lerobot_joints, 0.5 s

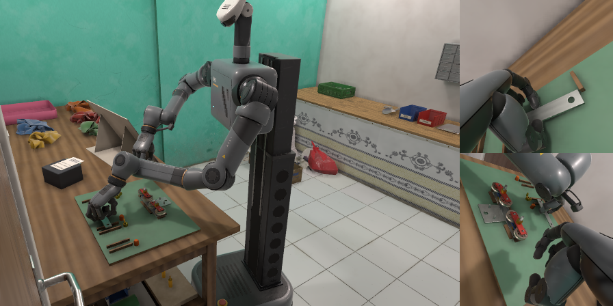R joints 8 73 -46 137 39 -43 19, 408 -147 877, 0 0 -100, 66 75 0, 12, tips 17 26 108, 26 66 109, 6 43 75, -13 40 66. L joints 26 12 -46 78 -11 -80 74, 599 85 795, -2 9 -100, -92 -40 -2, 8, tips 17 -28 107, 25 -61 109, 6 -44 67, -13 -40 59. Torso joints 697. Base. Camera 569 1180 1511, -35 -85 -40, -93 37 3
{"right_j1.pos": 8.3, "right_j2.pos": 73.1, "right_j3.pos": -45.8, "right_j4.pos": 137.5, "right_j5.pos": 39.1, "right_j6.pos": -43.5, "right_j7.pos": 18.9, "right_grip.pos": 13, "right_thumb_x.pos": 17.0, "right_thumb_y.pos": 26.3, "right_thumb_z.pos": 108.0, "right_index_x.pos": 25.7, "right_index_y.pos": 66.4, "right_index_z.pos": 109.3, "right_middle_x.pos": 5.6, "right_middle_y.pos": 43.5, "right_middle_z.pos": 75.0, "right_ring_x.pos": -13.1, "right_ring_y.pos": 40.1, "right_ring_z.pos": 66.2, "left_j1.pos": 26.4, "left_j2.pos": 12.2, "left_j3.pos": -46.1, "left_j4.pos": 78.1, "left_j5.pos": -11.0, "left_j6.pos": -80.4, "left_j7.pos": 73.7, "left_grip.pos": 8, "left_thumb_x.pos": 17.3, "left_thumb_y.pos": -28.5, "left_thumb_z.pos": 107.4, "left_index_x.pos": 25.2, "left_index_y.pos": -61.0, "left_index_z.pos": 108.8, "left_middle_x.pos": 5.6, "left_middle_y.pos": -44.0, "left_middle_z.pos": 67.4, "left_ring_x.pos": -13.3, "left_ring_y.pos": -40.3, "left_ring_z.pos": 59.1, "t1.pos": 696.5, "forward.pos": 0.0, "left.pos": 0.0, "turn_left.pos": 0.0}

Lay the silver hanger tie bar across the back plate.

{"right_j1.pos": 8.3, "right_j2.pos": 73.1, "right_j3.pos": -45.8, "right_j4.pos": 137.6, "right_j5.pos": 39.0, "right_j6.pos": -43.4, "right_j7.pos": 19.0, "right_grip.pos": 13, "right_thumb_x.pos": 17.0, "right_thumb_y.pos": 25.8, "right_thumb_z.pos": 108.0, "right_index_x.pos": 26.0, "right_index_y.pos": 65.8, "right_index_z.pos": 109.3, "right_middle_x.pos": 5.6, "right_middle_y.pos": 43.5, "right_middle_z.pos": 74.4, "right_ring_x.pos": -13.1, "right_ring_y.pos": 40.1, "right_ring_z.pos": 66.3, "left_j1.pos": 21.2, "left_j2.pos": 13.2, "left_j3.pos": -45.8, "left_j4.pos": 90.0, "left_j5.pos": -13.4, "left_j6.pos": -87.0, "left_j7.pos": 73.0, "left_grip.pos": 0, "left_thumb_x.pos": 18.1, "left_thumb_y.pos": -32.5, "left_thumb_z.pos": 105.8, "left_index_x.pos": 25.2, "left_index_y.pos": -56.1, "left_index_z.pos": 106.7, "left_middle_x.pos": 5.6, "left_middle_y.pos": -45.0, "left_middle_z.pos": 63.3, "left_ring_x.pos": -13.3, "left_ring_y.pos": -41.7, "left_ring_z.pos": 57.2, "t1.pos": 696.5, "forward.pos": 0.0, "left.pos": 0.0, "turn_left.pos": 0.0}
